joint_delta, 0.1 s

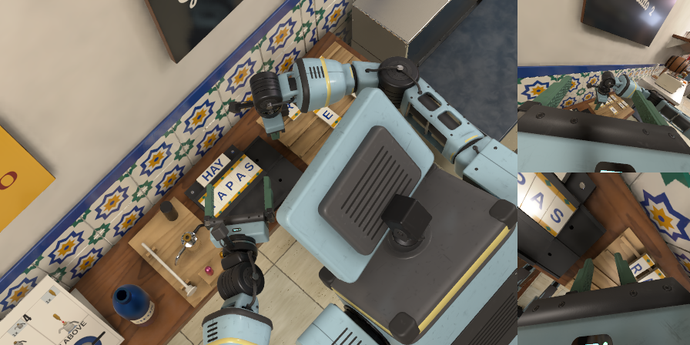R joints 111 15 -76 71 -99 98 -5, 597 -79 69, 1 2 -100, 85 -52 0, 39. L joints 35 128 19 140 0 -7 -38, 429 153 405, 72 -68 -12, -68 -73 10, 110. Torso joints 408. Base. Camera -101 394 1887, 33 -18 -93, -72 -69 -12

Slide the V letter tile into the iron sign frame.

R508518488489512507266500 B500500500
